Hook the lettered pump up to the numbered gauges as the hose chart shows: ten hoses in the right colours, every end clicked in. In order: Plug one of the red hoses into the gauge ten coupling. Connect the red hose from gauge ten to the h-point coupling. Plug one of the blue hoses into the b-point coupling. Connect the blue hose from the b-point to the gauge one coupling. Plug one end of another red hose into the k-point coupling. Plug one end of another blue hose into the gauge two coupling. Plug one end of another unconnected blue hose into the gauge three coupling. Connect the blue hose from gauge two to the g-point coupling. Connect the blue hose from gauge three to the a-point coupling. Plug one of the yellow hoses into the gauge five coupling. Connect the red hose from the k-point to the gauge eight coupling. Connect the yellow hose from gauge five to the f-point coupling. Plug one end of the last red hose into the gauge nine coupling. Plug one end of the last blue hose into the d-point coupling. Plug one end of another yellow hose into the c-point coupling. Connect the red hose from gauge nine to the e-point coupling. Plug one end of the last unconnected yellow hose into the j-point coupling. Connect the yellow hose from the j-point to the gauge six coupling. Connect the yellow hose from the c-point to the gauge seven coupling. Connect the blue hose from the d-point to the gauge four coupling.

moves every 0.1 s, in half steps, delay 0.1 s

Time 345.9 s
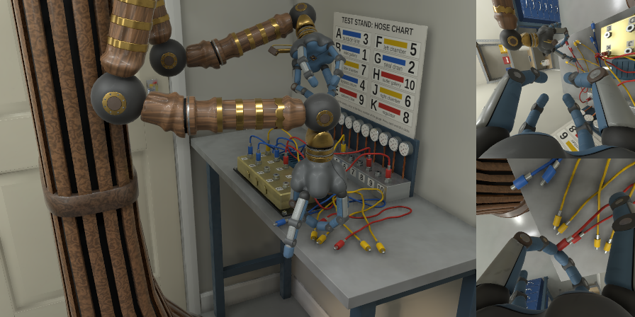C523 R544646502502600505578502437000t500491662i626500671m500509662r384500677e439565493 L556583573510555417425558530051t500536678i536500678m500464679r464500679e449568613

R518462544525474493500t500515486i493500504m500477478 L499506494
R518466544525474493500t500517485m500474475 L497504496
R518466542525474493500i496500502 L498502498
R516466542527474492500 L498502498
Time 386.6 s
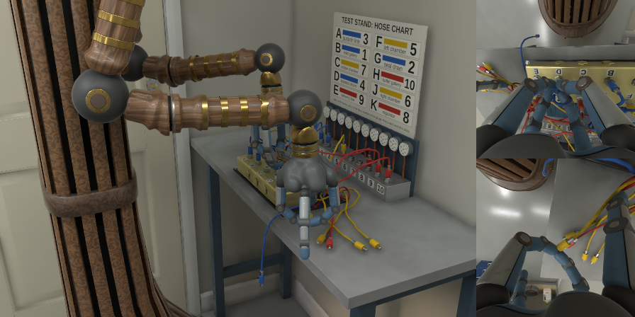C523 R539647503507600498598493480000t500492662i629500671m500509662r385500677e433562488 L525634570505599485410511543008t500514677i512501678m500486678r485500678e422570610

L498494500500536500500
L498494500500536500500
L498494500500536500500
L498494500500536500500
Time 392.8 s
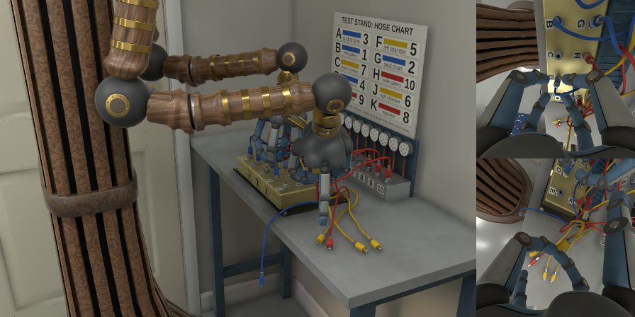C523 R547626526499587549600500501000t500492662i629500671m500509662r385500677e442566491 L526631571486599494537511592045t500533678i533500678m500468678r469500678e437570607

R516456546533486502500 L509438505496494497500i501500501
R512458547529486502500 L509438505493490495500
R508458545525488503500 L509440505489488495500r499500500
R501462538514494502500 L509448505486484500500
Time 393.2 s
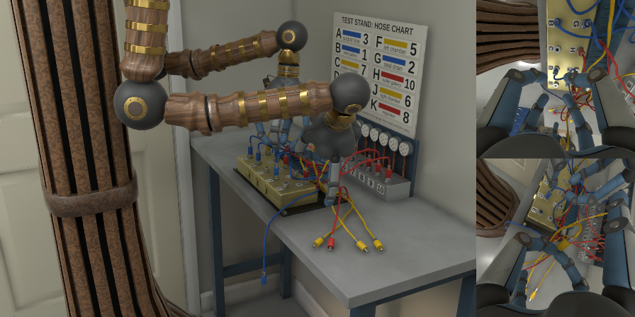C523 R551617536492574567599500511000t500492662i629500671m500509662r385500677e451568493 L528618571490599489533513594051t500535679i536500679m500465679r465500679e437570607

R496470529 L513458504482478500500
R494482519502500500500 L510468503482476502500
L508476503483476506500
R496498501502500500500 L510480503483478506500
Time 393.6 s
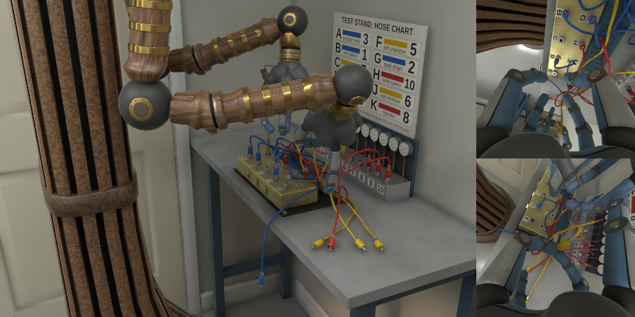C523 R551611542491571570599500513000t500492662i629500671m500509662r385500677e453569493 L531609571492597476517526595051t500535679i535500679m500465679r464500679e438570608

L510480503483478506500
L508480501483478508500
L508480501483478508500
L508480503483478508500
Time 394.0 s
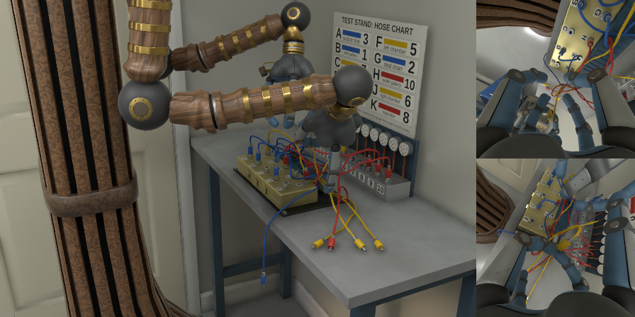C523 R551611542491571570599500513000t500492662i629500671m500509662r385500677e453569493 L534605571491592462498538592051t500535679i535500679m500465679r464500679e440569609

L508480503485478510500
R498498500 L510480503485480510500
L510480501483480510500
L508480501483480510500
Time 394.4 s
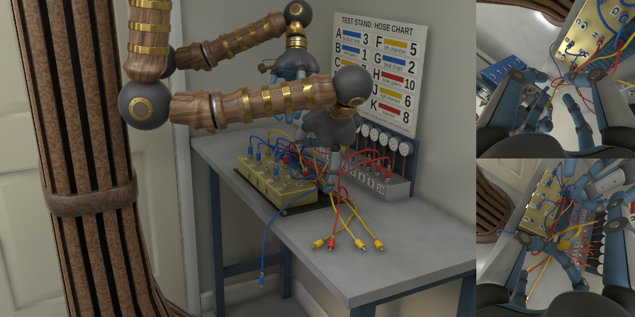C523 R551611542491571570599500513000t500492662i629500671m500509662r385500677e453569493 L537600571492586450480548586051t500535679i535500679m500465679r464500679e442569610

L508480503485480510500
L508480503485480512500
L508480501485482512500
L510480501485482512500
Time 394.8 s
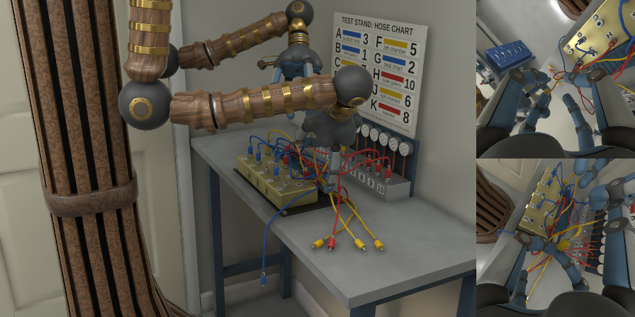C523 R551611542491571570599500513000t500492662i629501671m500509662r385500677e453569493 L539596570493579440463554575051t500535679i535500679m501465679r464500679e444569610

L510480503485482512500m498499500
L510480503485482512500
L510478503485482512500m496498500
L512478502487480510500m495497501
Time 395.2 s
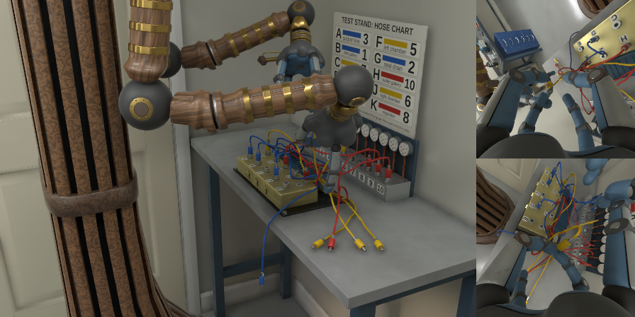C523 R551611542491571570599501512000t500492662i629504671m500509662r385500677e453569493 L541591570494572431448557564049t500535679i535500679m504466678r464500679e445569611

L512480502487478508500m494497501
L510480501485478508500m493496502
L508480499485478508500m492496502
L508484497487478508500m499499500
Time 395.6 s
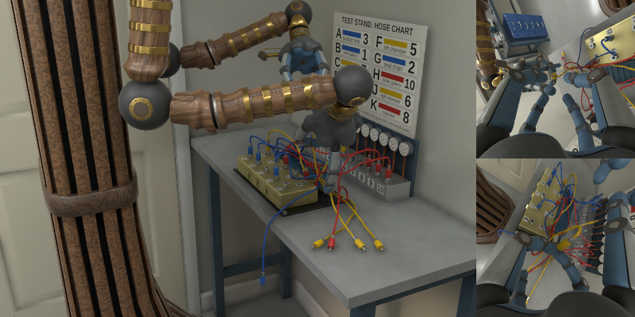C523 R551611542491571570599501512000t500492662i628500672m500509662r385500677e453569493 L545586570501564423435559548052t500535679i535500679m498464679r464500679e444569612

L507492493487480506500m502501500
L506504483488482504500m503501499
L506516473490486503500
L505526465494492503500
